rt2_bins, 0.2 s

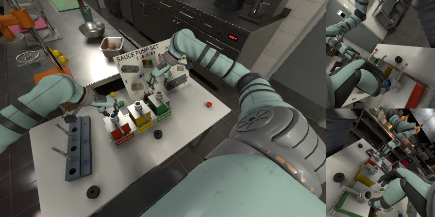R 441 -299 236, 0 0 -100, 26 97 0, 44, tips 12 11 105, 18 67 106, 3 67 106. L 441 -69 207, 8 -2 -100, 26 97 0, 13, tips 13 -24 105, 18 -49 105, 4 -49 105. Base. Head -36 51. Camera 77 -47 656, 47 -37 -80, -59 -81 3

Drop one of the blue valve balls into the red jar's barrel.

0 128 128 128 128 128 128 115 128 128 128 128 128 128 128 128 128 126 135 137 128 128 137 180 128 133 128 128 122 128 128 122 128 128 128 128 128 128
